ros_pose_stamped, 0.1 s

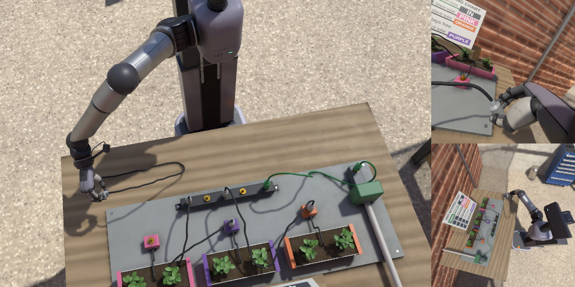R 444 -527 948, 36 34 -87, 87 -47 17, 16, tips 13 23 104, 20 51 105, 5 52 105, -9 36 46. Base. Camera 997 -300 2263, -42 13 -90, 30 95 0
pose: {position: {x: 0.4440, y: -0.5273, z: 0.9479}, orientation: {x: -0.819, y: -0.513, z: -0.251, w: 0.053}}
gripper: {position: 0.0161}
thumb: {thumb_x: 0.0125, thumb_y: 0.0227, thumb_z: 0.1043}
index: {index_x: 0.0198, index_y: 0.0513, index_z: 0.1053}
middle: {middle_x: 0.0054, middle_y: 0.0517, middle_z: 0.1053}
ring: {ring_x: -0.0090, ring_y: 0.0361, ring_z: 0.0464}
base: {forward: 0.0000, left: 0.0000, turn_left: 0.000}

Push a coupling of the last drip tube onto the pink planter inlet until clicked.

pose: {position: {x: 0.4830, y: -0.5074, z: 0.9524}, orientation: {x: -0.821, y: -0.449, z: -0.340, w: 0.095}}
gripper: {position: 0.0016}
thumb: {thumb_x: 0.0144, thumb_y: 0.0419, thumb_z: 0.0979}
index: {index_x: 0.0186, index_y: 0.0418, index_z: 0.1021}
middle: {middle_x: 0.0043, middle_y: 0.0428, middle_z: 0.1012}
base: {forward: 0.0001, left: 0.0001, turn_left: 0.000}
